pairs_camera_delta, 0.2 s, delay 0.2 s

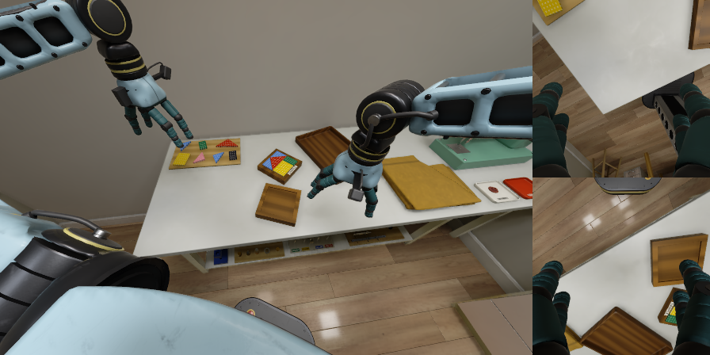R 176 46 422, 0 65 76, -92 -29 25, 112, tips 19 -66 131, 19 66 131, -19 66 131, -19 -66 131. L -262 -114 448, 0 65 76, 92 29 -25, 112, tips 19 66 131, 19 -66 131, -19 -66 131, -19 66 131. Base. Camera 597, 0 -65 -76

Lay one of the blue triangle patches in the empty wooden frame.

R: position x=+0 y=+0 z=+1 rotation rx=+0.0 ry=+0.0 rz=+0.0 | L: position x=+0 y=+0 z=+1 rotation rx=+0.1 ry=+0.0 rz=+0.0 | base forward=+26 left=+99 turn_left=-13.1
